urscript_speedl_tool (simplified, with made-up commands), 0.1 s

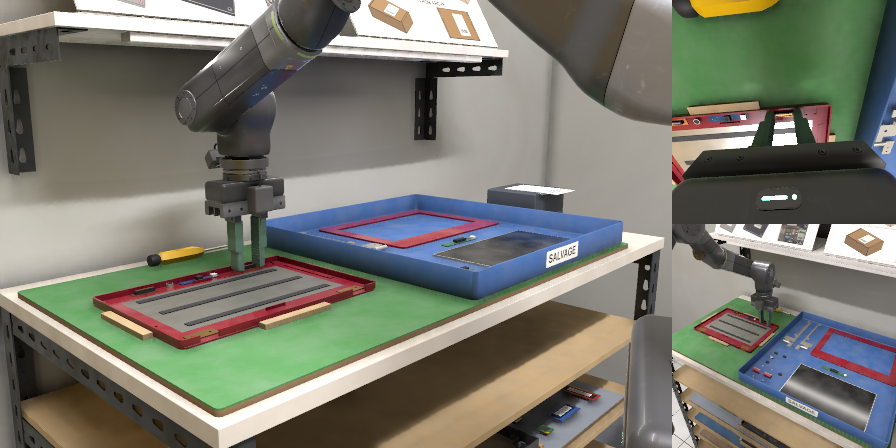R -131 238 923, 0 100 0, 71 0 70, 27. Base. Camera 1064, 0 20 98, 100 0 0

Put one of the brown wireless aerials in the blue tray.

speedl(in_tool([0.001, 0.000, -0.009, 0.00, 0.00, 0.00]), a=5)
rq_move(255)
set_base([0.000, 0.000, 0.00])
